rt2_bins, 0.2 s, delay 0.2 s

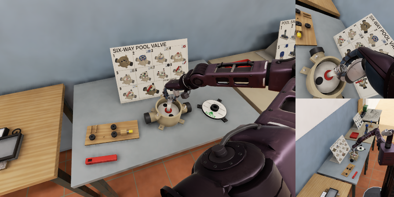R 400 -400 965, -1 0 -100, 98 19 -1, 22, tips 13 21 104, 20 55 105, 5 55 105, -8 35 47, -18 35 43. Base. Camera 112 -51 1456, 53 -40 -75, -61 -79 0

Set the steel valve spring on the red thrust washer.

0 128 128 113 128 128 128 231 128 128 128 128 128 128 128 128 128 128 128 128 128 128 128 128 128 128
